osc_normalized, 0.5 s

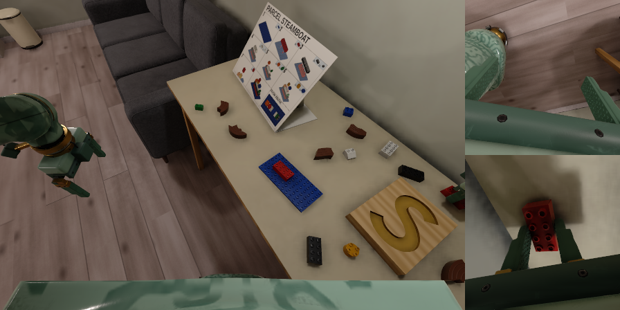R 367 -669 23, 6 -21 -97, -36 91 -22, 32. L 396 374 112, 1 1 -100, 100 1 1, 110. Base. Head 0 56. Camera 138 0 579, 56 0 -83, 0 -100 0

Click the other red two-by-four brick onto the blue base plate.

[0.028, 0.335, 0.308, -0.004, -0.003, 0.039, 0.60, 0.000, 0.000, 0.000, 0.000, 0.000, 0.000, -1.00, 0.000, 0.000, 0.000, 0.000, 0.000]
